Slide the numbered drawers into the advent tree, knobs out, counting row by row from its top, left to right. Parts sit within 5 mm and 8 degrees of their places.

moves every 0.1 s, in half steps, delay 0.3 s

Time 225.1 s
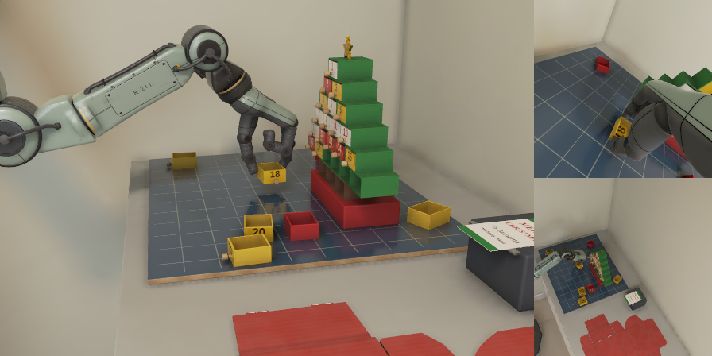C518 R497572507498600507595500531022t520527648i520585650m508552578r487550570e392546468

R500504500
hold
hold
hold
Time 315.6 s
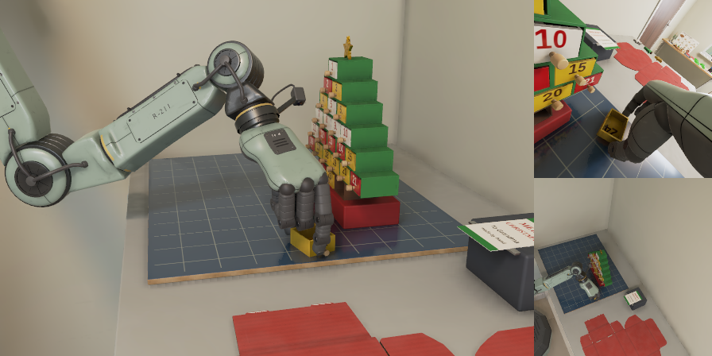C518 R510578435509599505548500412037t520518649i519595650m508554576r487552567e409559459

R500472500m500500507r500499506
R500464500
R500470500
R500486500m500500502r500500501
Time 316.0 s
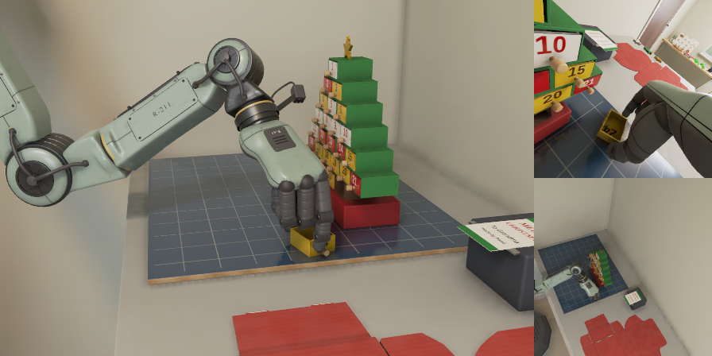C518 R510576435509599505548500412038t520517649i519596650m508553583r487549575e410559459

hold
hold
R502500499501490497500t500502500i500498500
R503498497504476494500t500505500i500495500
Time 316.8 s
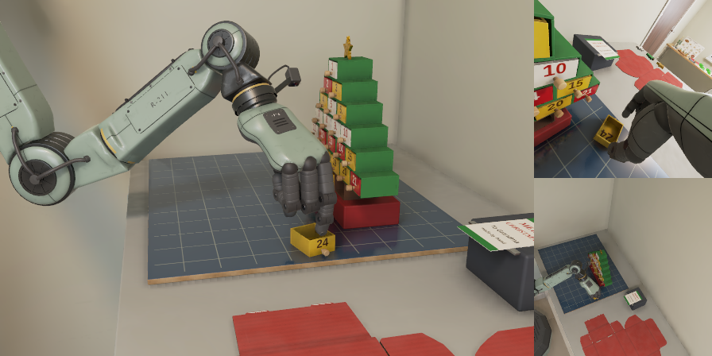C518 R510570436510599506553500415037t520518649i519595650m508553590r487548579e410559458

R508500493517444489500t500501500i500498500r500500501
R508500493518444491500m500500501r500500501
R510500492519442493500
R512498491522440496500
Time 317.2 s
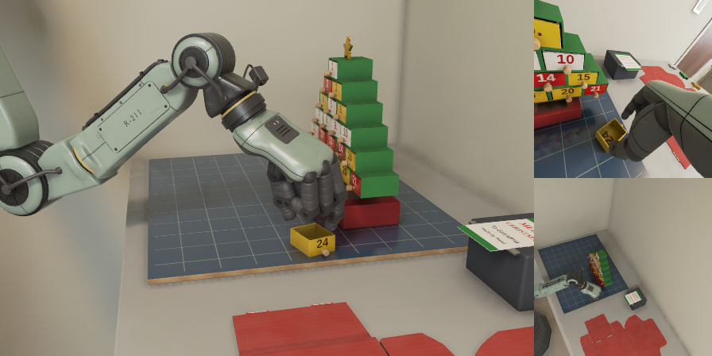C518 R512570434513597522585501447029t519523649i520589650m508553589r487548579e405560452

R512498491521442498500
R512500493520444501500
R513500495518448502500
R510498494516454502500
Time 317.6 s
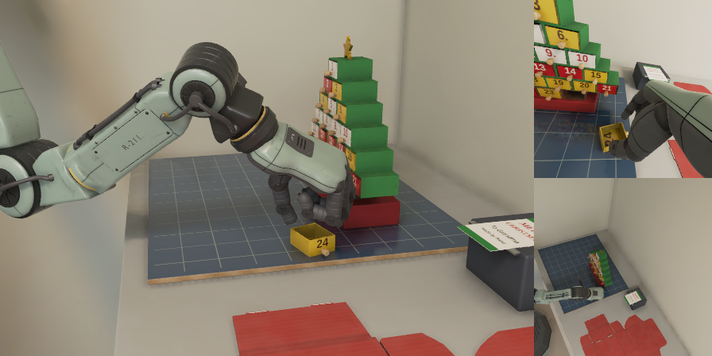C518 R513570434506593537599500483030t519522649i520590650m508553589r487548580e411557442

R509498496514458503500
R509498496510468504500
R507498497508478503500
R504498499504488500500
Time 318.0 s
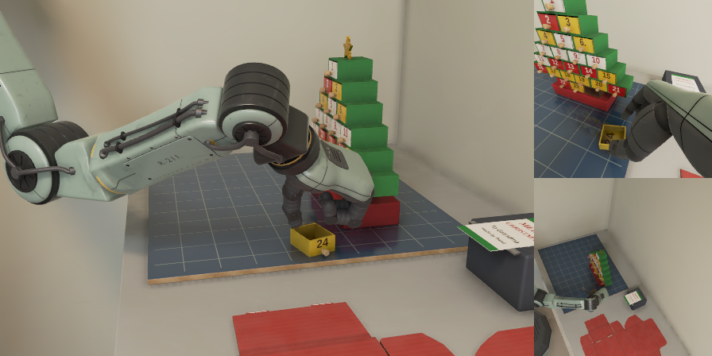C518 R515570433487586549597500525030t519522649i520590650m508553589r487548580e424547431

R500498500
hold
hold
R499516498499500503500
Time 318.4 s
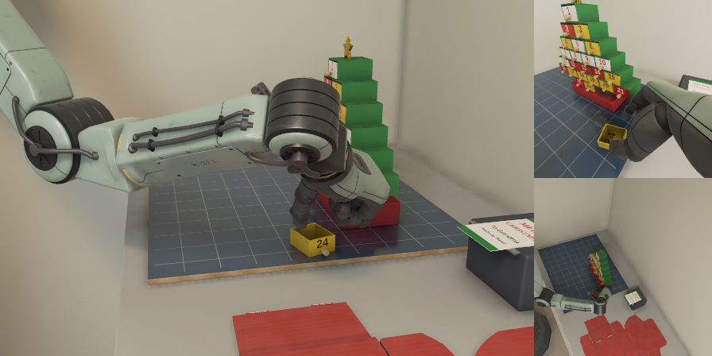C518 R516569432474582551588500547030t519522649i520590650m508553589r487548580e432539426

R497532499
R498536501
R500530500
R499520498
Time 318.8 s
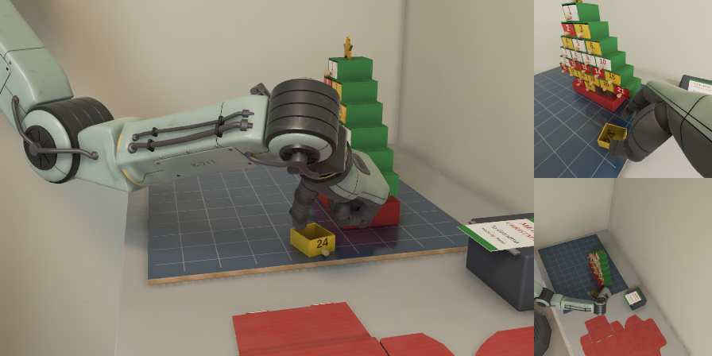C518 R516570432473582551588500547030t519522649i520590650m508553589r487548580e432539426

R499512498
R500506500
hold
hold
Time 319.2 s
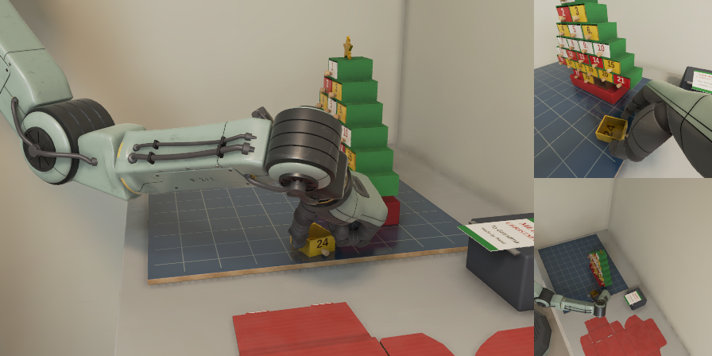C518 R516576432473582551588501547030t519522649i520590650m508553589r487548580e432540427

R500502500t500502500i500499500
R500504500t500505500i500495500
Rt500505500
Rt500505500i500495500
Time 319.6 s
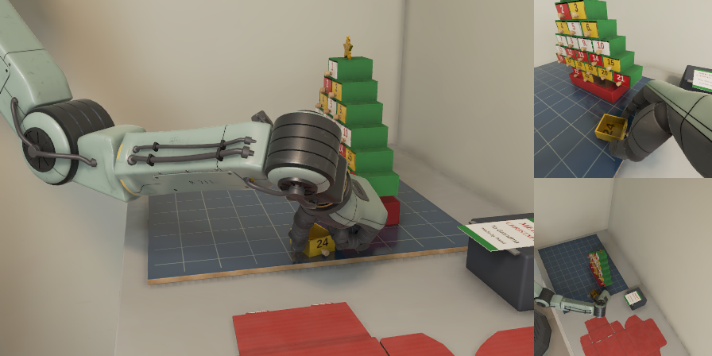C518 R516578432473582551588501547030t519522649i520590650m508553589r487548580e432540427

Rt500501500i500499500
Rt500504499i500495499m500500499r500500498
Rt501508498i501491498m500499496r500500496
R500494500t500510498i501490498
R500472500498500501500t500510498i501490498m500500496r500500496
R499454503496504506500m500500496r500500497
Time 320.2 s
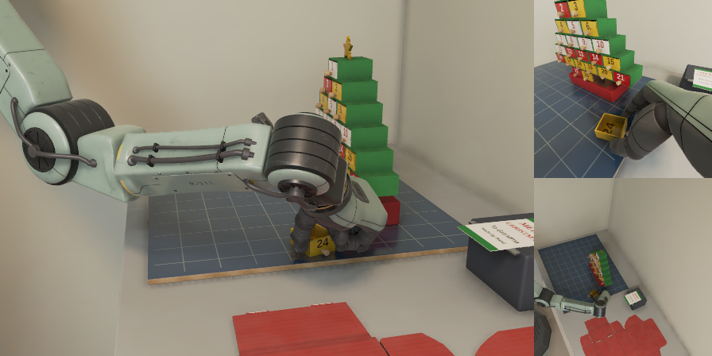C518 R516578432473582551588501547025t519526649i520587650m508553589r487548580e432540427

R495456509490520523500t501510498m500500496r500500497
R491466516483534539500m500500496r500500497
R485480523476544542500
R481494527472550539500m500500496r500501497
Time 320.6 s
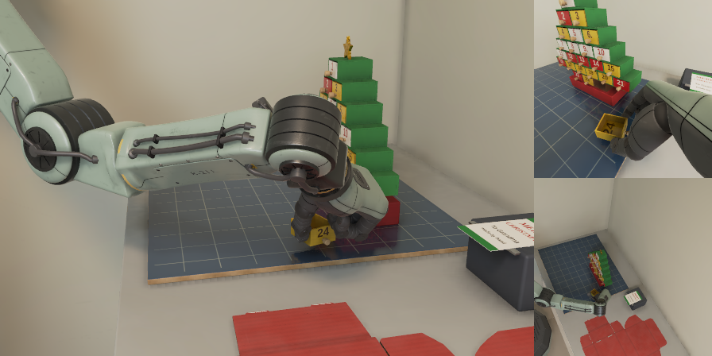C518 R516574432472582550589502546022t519527648i520585650m508552585r487548575e432540427

R477500529472554533500
R479500530471558524500m500500497r500501497
R484502530472562516500m500501498r500501498
R487502531472562507500
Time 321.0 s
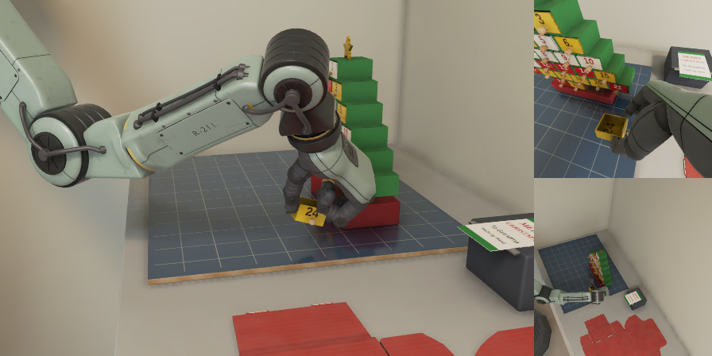C518 R512568436464581547593535512022t519527648i520585650m508552580r487548572e431543434

R487502533473564498500m500502499r500502499
R488502535475564491500
R488502535477562481500
R490504534481560473500
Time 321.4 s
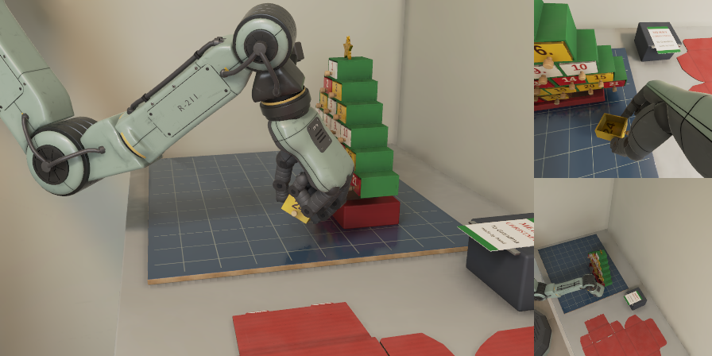C518 R509568443475586544581543461022t519527648i520585650m508553577r487550569e425550446

R491504536484558465500
R491504538488554459500
R491506538491548456500
R492508535495540455500
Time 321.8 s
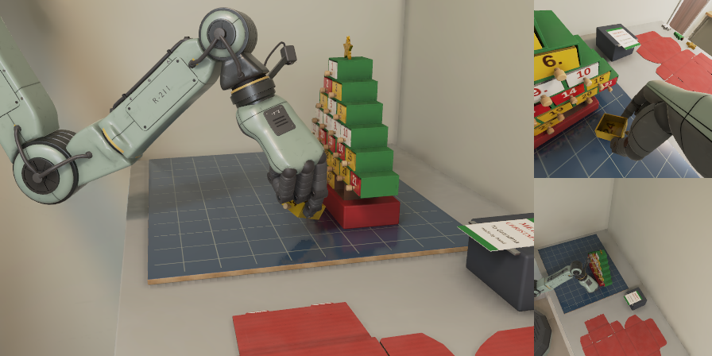C518 R508569449508594533556523420023t519527648i520585650m508554576r487551568e412558458

R494508535499534453500
R497510536501530454500
R502510532503524460500
R506506521502514473500
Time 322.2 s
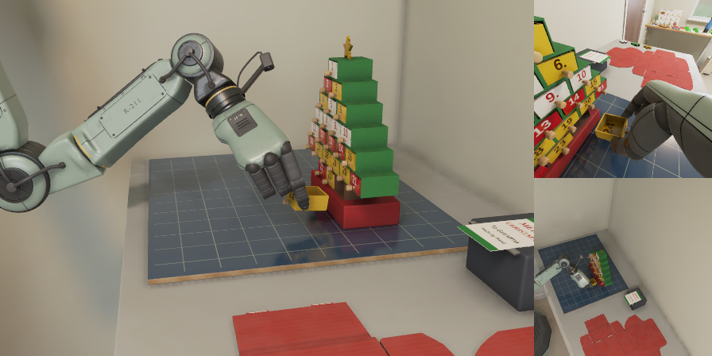C518 R507569457548586517526504404023t519527648i520585650m508554576r487551568e395564464

R508504510501506487500
hold
R500500500502500499500
hold
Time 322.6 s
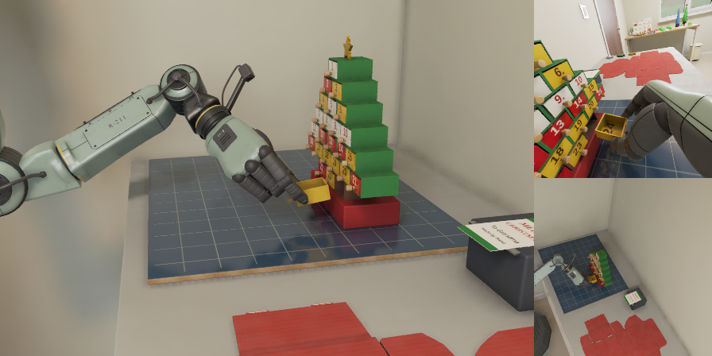C518 R508570462571570507510500400023t519527648i520585650m508554576r487551568e385566465

R500500500
R504500500
R516498502501502502500
R520498503
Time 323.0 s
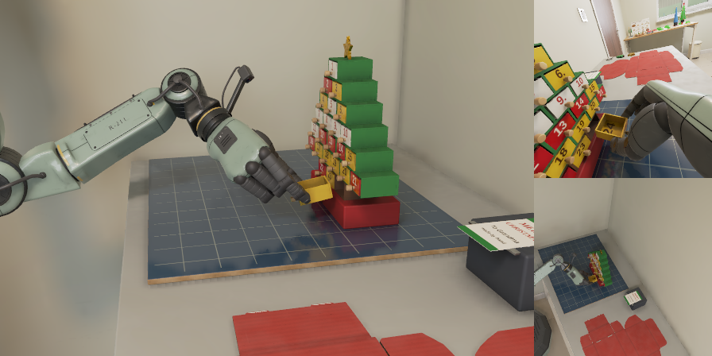C518 R509570463574567506508501400023t519527648i520585650m508554576r487551568e385566465

R513498501
R507502502
R502508506
R503508507499500503500
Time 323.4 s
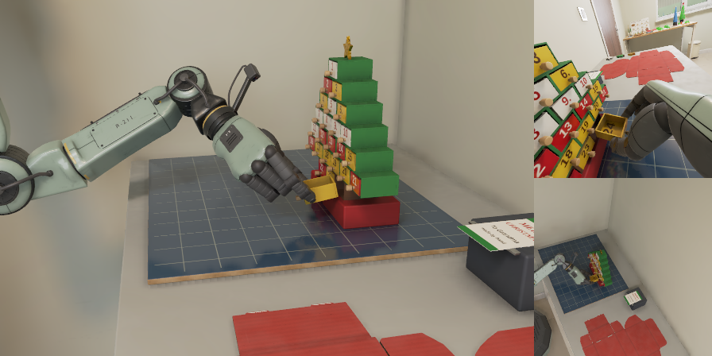C518 R512570463574567506507501400023t519527648i520585650m508554576r487551568e388565466

R509502505498500507500
R515494500500496511500
R525486497498490518500
R533482496496486523500
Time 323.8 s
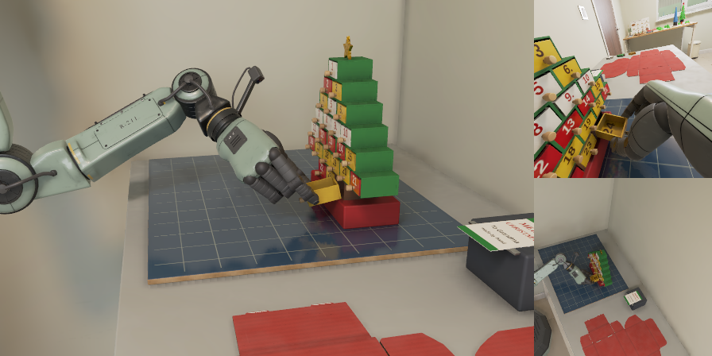C518 R513571464573568506507501400023t519527648i520585650m508554576r487551568e389565467

R538486498498486522500
R532492500498490516500
R518496502
hold
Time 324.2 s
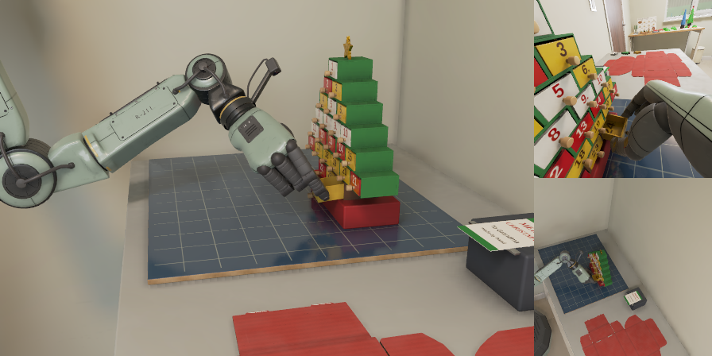C518 R517569464565575508512500401023t519528648i520585650m508554576r487551568e398563468

R497498499500500500500
hold
hold
Rt500505499i501494499
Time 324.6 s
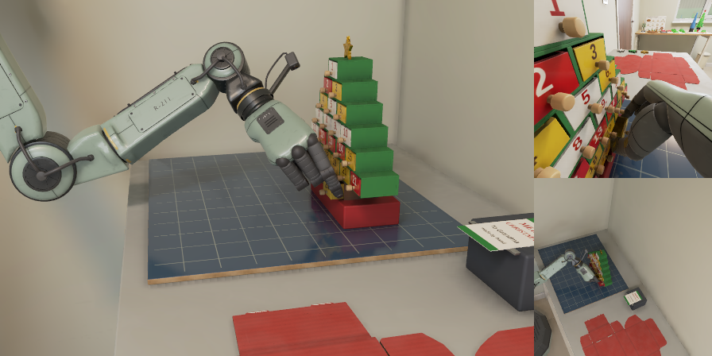C518 R522568464557581511518500402023t519528648i520585650m508554576r487551568e405561469

R500500500t500501500i500499500
Rt500499500i500501500
hold
Rt500499500i500501500
Ri500501500
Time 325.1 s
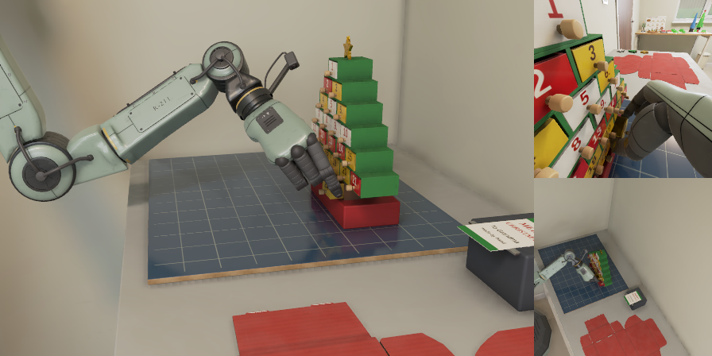C518 R522568464557581511518500402024t519527648i520585650m508554576r487551568e405561469

Rt500498500i500502500
hold
R493500498m500500501r500499501
R477500496t500499500m500499506r500498506
R465504488t500499500m500500507r500497508
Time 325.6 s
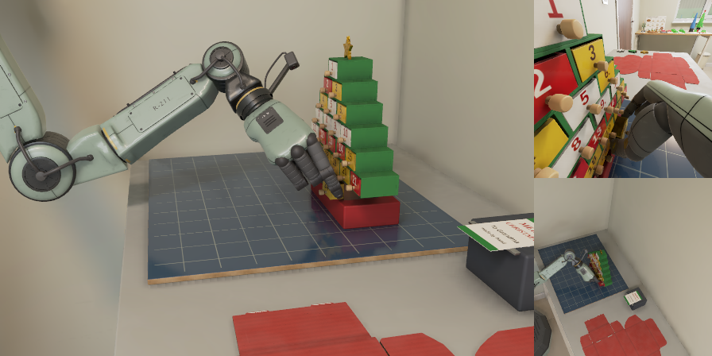C518 R522568464557581511518500402027t519525648i519588650m508554576r487551568e405561469

R468508474499498503500m500500507r500498508
R479512463m500500507r500499506
R496512458
R512508465m500499505r500500502
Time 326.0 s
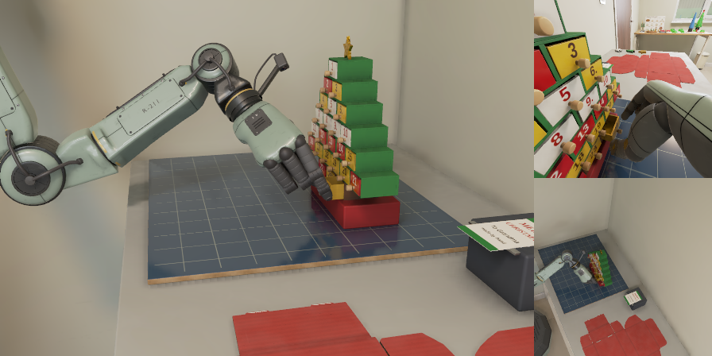C518 R516568462557581511518500402029t519524648i519589650m508554582r487549574e401562468

R523502487m499500502
R524498501m499499502r500500501
R521498505
R514500503
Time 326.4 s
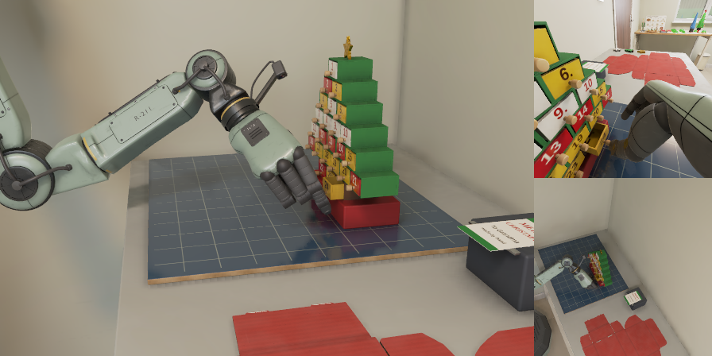C518 R517570454556582511519500402029t519523648i519589650m508553589r487548579e398563465

R510500503
R507500502
hold
hold
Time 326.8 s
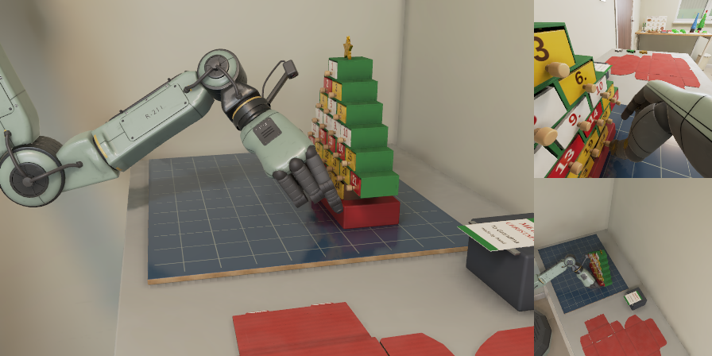C518 R521570455556582511519500402028t519523648i520589650m508552590r487548580e402562466

hold
R481498497t501496500i500503500
R462494491t501493500i500507500
R455474484t500490500i500510500
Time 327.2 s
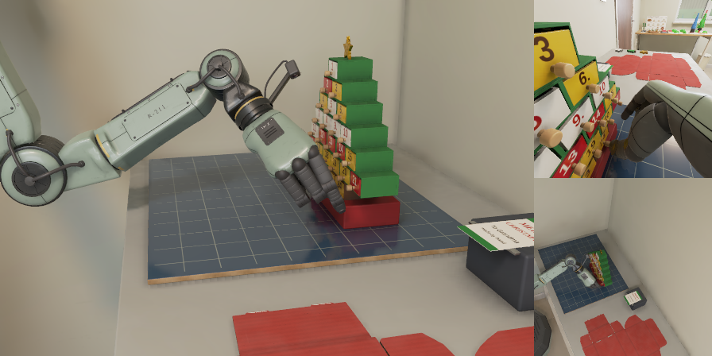C518 R521570455556582511519500402028t519523648i520589650m508552590r487548580e403561466

R456450475t500489500i500511500
R457430468t500488500i500511500
R457418463t500488500i500511500
R457414461t500488500i500511500
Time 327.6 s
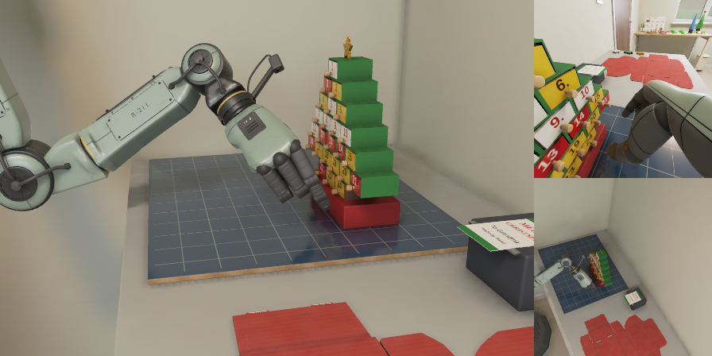C518 R514566453556582511519500402040t520516648i520597650m507552590r487548580e398563465

R457414461t500489500i500511500
R463418465t500489500i500511500
R466426468t500489499i500510499
R475444475t500491499i500508498
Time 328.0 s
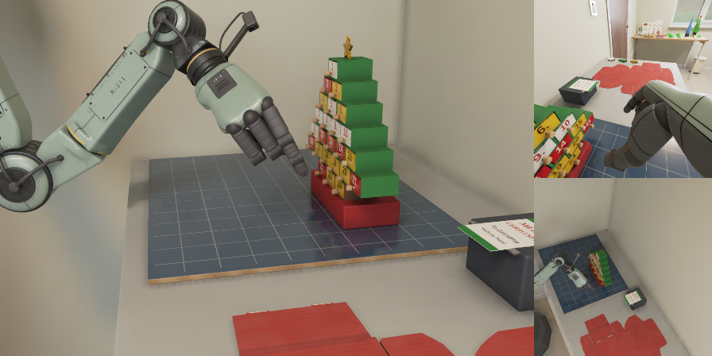C518 R504548444556582511519500402062t520501648i520611650m507552590r487548580e399563463

R485464484i500504499
R495484493
R499496498
hold
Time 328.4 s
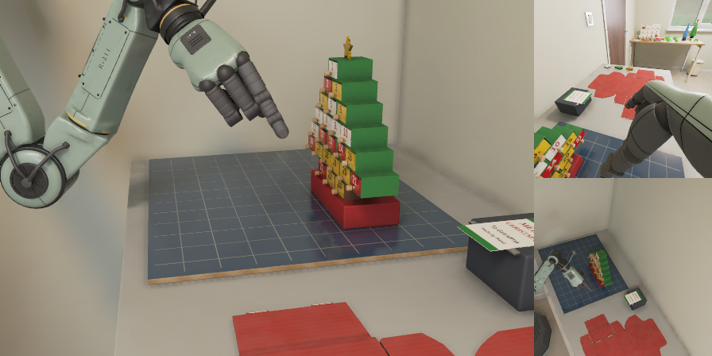C518 R497534438556582511519500402081t519488648i519623649m507552590r487548580e406561461

hold
hold
hold
hold
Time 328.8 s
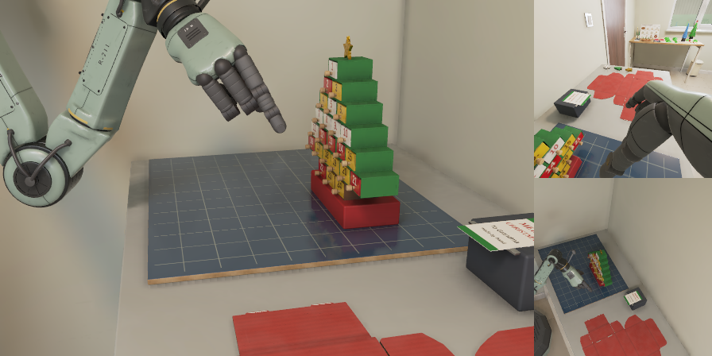C518 R497533438556582511519500402083t519487647i519625648m507552590r487548580e408560461

hold
hold
hold
hold
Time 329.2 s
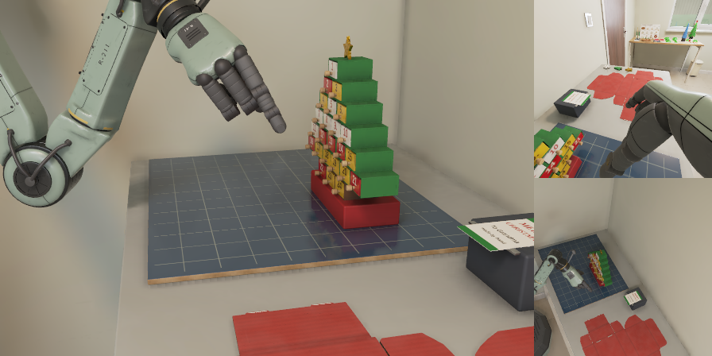C518 R497533438556582511519500402083t519487647i519625648m507552590r487548580e408560461

done
